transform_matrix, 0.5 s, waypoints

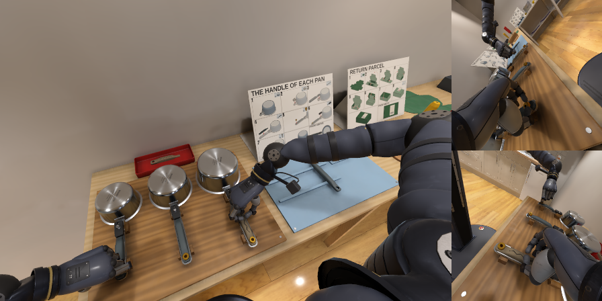R 336 -181 842, -24 7 -97, 1 100 7, 0, tips 18 38 106, 18 57 108, 7 43 74, -10 41 66, -21 39 60. L 340 180 828, 20 -20 -96, 2 98 -20, 5, tips 17 -33 107, 18 -60 109, 7 -45 63, -10 -42 56, -22 -42 50. Base. Head -23 46. Camera 124 -31 1403, 64 -27 -72, -39 -92 0
right matrix: -0.972 0.012 -0.236 0.336 -0.005 0.998 0.068 -0.181 0.236 0.067 -0.969 0.842; gripper: 0.000; thumb: 0.018 0.038 0.106; index: 0.018 0.057 0.108; middle: 0.007 0.043 0.074; ring: -0.010 0.041 0.066; little: -0.021 0.039 0.060
left matrix: -0.980 0.019 0.200 0.340 -0.021 0.980 -0.196 0.180 -0.200 -0.196 -0.960 0.828; gripper: 0.005; thumb: 0.017 -0.033 0.107; index: 0.018 -0.060 0.109; middle: 0.007 -0.045 0.063; ring: -0.010 -0.042 0.056; little: -0.022 -0.042 0.050
base: 0.000 0.000 0.000
head: -0.400 0.799

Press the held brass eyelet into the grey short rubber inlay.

right matrix: -0.972 0.011 -0.237 0.336 -0.005 0.998 0.068 -0.181 0.237 0.067 -0.969 0.842; thumb: 0.017 0.037 0.106; middle: 0.006 0.044 0.073
left matrix: -0.980 0.019 0.197 0.340 0.014 1.000 -0.028 0.180 -0.198 -0.025 -0.980 0.826; gripper: 0.000; thumb: 0.018 -0.044 0.100; index: 0.020 -0.048 0.101; ring: -0.010 -0.043 0.056
head: -0.402 0.798
